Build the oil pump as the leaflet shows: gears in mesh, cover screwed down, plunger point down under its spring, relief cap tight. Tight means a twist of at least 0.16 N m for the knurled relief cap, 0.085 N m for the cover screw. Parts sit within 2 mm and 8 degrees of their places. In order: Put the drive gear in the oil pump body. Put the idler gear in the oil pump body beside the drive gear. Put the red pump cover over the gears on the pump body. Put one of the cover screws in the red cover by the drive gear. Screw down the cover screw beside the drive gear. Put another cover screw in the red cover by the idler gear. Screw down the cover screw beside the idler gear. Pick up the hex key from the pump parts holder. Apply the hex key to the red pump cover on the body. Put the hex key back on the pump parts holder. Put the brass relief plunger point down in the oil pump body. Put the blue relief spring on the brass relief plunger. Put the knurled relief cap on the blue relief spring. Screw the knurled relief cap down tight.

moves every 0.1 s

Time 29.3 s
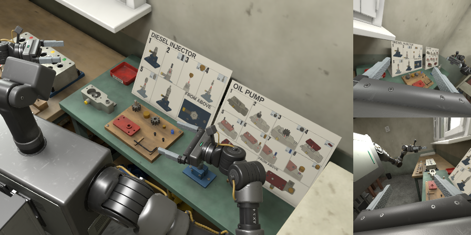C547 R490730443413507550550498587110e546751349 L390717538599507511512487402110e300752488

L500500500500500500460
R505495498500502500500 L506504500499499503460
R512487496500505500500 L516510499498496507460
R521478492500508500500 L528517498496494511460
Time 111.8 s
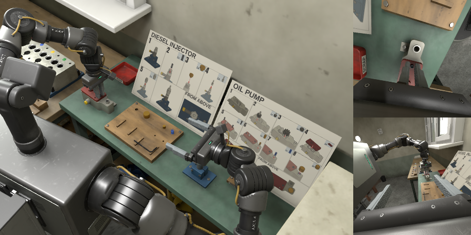C547 R498721440419507558558497581110e542757352 L415779541500600500445500417013e364680523

L500500500500440500500
L500500500500440500500
L500500500500440500500
L499500500500440500500
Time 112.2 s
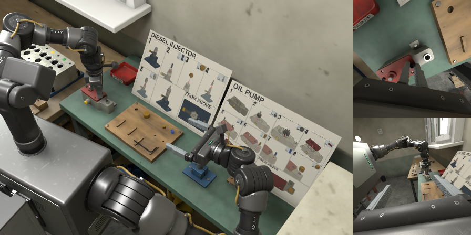C547 R498721440419507558558497581110e542757352 L415779541500600500522500402013e362685524

L500500500500440500500
L500500499500440500500e498504501
L500500500500440500500e500499500
L500500500500440500500e500499500
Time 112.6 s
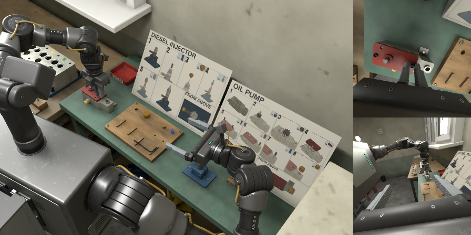C547 R498721440419507558558497581110e542757352 L415779541500600500581500441013e361687525

L500500500500440500500e500500500
L500499500500440500500
L500500499500440500500e503496499
L500501499500440500500
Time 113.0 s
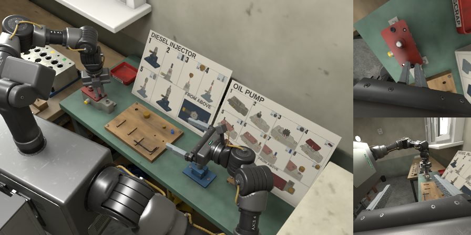C547 R498721440419507558558498581110e542757352 L415779541500600500598500518013e361688525

L500500500500441500500e502496499
L500499500500441500500
L500499500500440500500e501500500
L499500500500439500500e501499500
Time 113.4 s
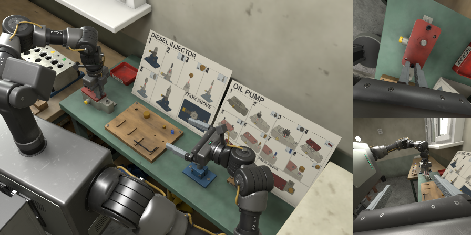C547 R498721440419507558558497581110e542757352 L415779541500600500556500583013e361688525

L499500500500440500500
L500500500500440500500e500500500
L500500500500440500500e500500500
L500500500500444500500
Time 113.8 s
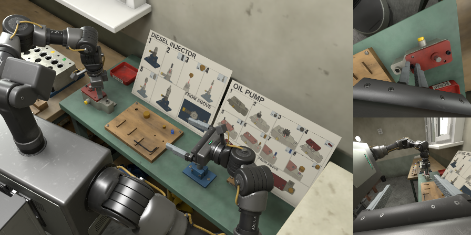C547 R498721440419507558558498581110e542757352 L415779541500600500468500595013e361687525

L500500500500463500500
L500500500500484499500
hold
L500500500500500500487
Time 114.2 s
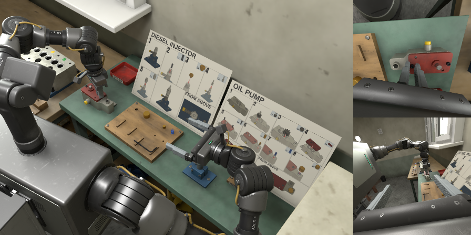C547 R498721440419507558558497581110e542757352 L415779541500600500447500585013e360689525

hold
hold
hold
L500500499500504500500
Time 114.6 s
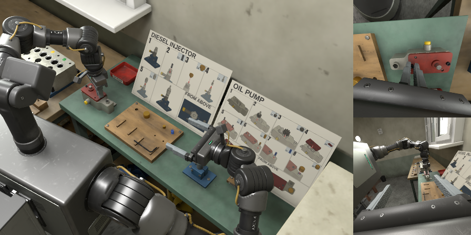C547 R498721440419507558558497581110e542757352 L415779541500600500447500585009e361689525

L500500500500521500500e502493499
L500500500500541500500
L500500500500554500500
L500500499500557500500
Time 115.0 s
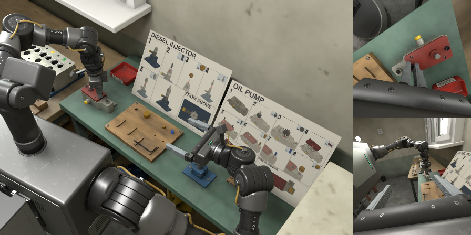C547 R498721440419507558558497581110e542757352 L415779541500600500499500600009e361686524

L500500499500557500500e504488498
L500500499500557500500
L500500499500557500500
L500500499500557500500
